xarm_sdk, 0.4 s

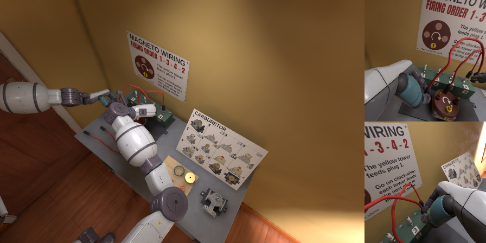R 800 274 196, 51 44 -74, 66 -75 1, 0, tips 19 47 153, 23 78 155, 9 56 78. L 689 449 148, 35 -58 -74, -84 -54 3, 2, tips 21 -42 153, 24 -74 156, 9 -55 79. Base. Camera 454 -230 953, 45 34 -83, 68 -73 8
right.set_servo_cartesian([800.0, 273.9, 196.1, 179.5, -42.5, 41.8])
right.set_gripper_position(0)
right.move_thumb(19.5, 46.7, 153.0)
right.move_index(23.3, 78.4, 154.9)
right.move_middle(8.6, 55.7, 78.4)
left.set_servo_cartesian([689.4, 449.3, 147.9, 178.0, -42.3, -56.0])
left.set_gripper_position(15)
left.move_thumb(20.7, -42.3, 153.0)
left.move_index(24.4, -74.0, 155.8)
left.move_middle(8.9, -55.5, 78.6)
base.move(0.0, 0.0, 0.0)

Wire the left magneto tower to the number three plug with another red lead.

right.set_servo_cartesian([859.5, 296.3, 198.5, 184.3, -48.3, 35.3])
right.move_thumb(22.6, 63.5, 147.1)
right.move_index(25.4, 61.5, 149.9)
right.move_middle(8.6, 55.8, 78.3)
left.set_servo_cartesian([733.4, 429.3, 166.4, 176.1, -48.6, -53.1])
left.set_gripper_position(0)
left.move_thumb(22.7, -57.3, 147.9)
left.move_index(25.9, -57.8, 150.5)
